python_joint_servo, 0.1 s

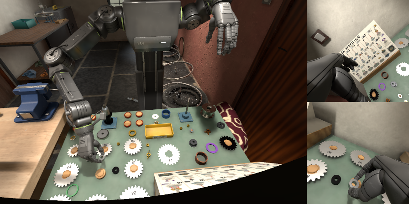R joints 48 53 -68 86 48 -36 58, 594 -262 874, 6 34 -94, 99 -16 1, 9, tips 12 22 104, 13 52 105, 5 37 56, -9 35 50, -18 34 45. L joints 150 50 -124 127 92 -68 72, 444 166 1235, 0 0 -100, -100 0 0, 81, tips 13 10 103, 18 -89 104, 3 -90 105, -11 -90 102, -24 -88 86. Torso joints 791. Base. Camera 886 -87 1404, -74 9 -66, 12 99 0
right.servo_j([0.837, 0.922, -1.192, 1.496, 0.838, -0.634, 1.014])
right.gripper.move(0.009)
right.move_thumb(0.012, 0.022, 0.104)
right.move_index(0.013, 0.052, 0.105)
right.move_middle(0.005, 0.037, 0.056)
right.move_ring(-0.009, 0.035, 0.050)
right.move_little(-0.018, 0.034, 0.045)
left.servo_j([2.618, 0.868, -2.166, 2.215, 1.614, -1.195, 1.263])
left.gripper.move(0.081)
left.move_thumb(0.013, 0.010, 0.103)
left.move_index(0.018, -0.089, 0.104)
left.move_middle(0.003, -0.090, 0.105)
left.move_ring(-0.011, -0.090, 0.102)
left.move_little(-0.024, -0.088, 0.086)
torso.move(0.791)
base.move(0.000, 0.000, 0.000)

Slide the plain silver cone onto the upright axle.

right.servo_j([0.832, 0.929, -1.196, 1.680, 0.795, -0.709, 1.033])
right.gripper.move(0.000)
right.move_thumb(0.014, 0.033, 0.101)
right.move_index(0.015, 0.042, 0.102)
right.move_middle(0.005, 0.038, 0.054)
right.move_ring(-0.009, 0.035, 0.048)
right.move_little(-0.018, 0.034, 0.043)
